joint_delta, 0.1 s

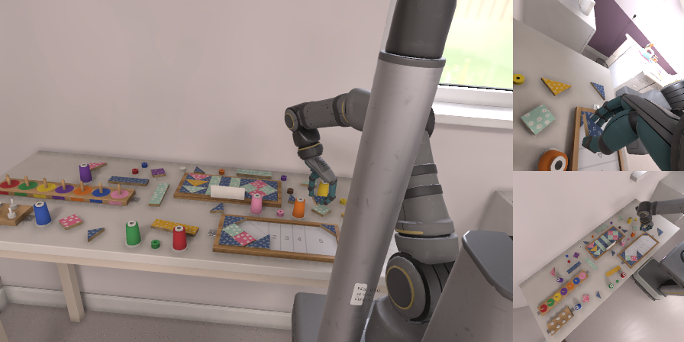R joints -18 29 10 84 -17 94 158, 433 128 93, 9 11 -99, -59 -79 -14, 25, tips 13 19 105, 20 57 106, 6 57 105. Torso joints 453. Base. Camera -373 271 567, 89 3 -46, 7 -100 7

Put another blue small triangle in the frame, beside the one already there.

R492485499562550458585497t500502500i500499500m500499500 B500500500
